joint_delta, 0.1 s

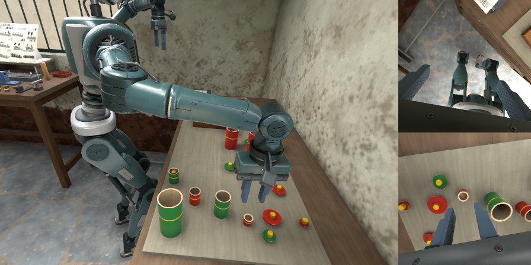R joints 97 97 -105 66 -88 83 -97, 271 -709 935, -2 0 -100, -91 41 1, 32. L joints 127 48 -93 123 -56 97 -104, 313 163 1160, 0 0 -100, 0 -100 0, 110. Torso joints 413. Base. Camera -18 -962 1321, 40 76 -51, 90 -44 4

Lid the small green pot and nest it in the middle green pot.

R452405444328596439409500 B500500500
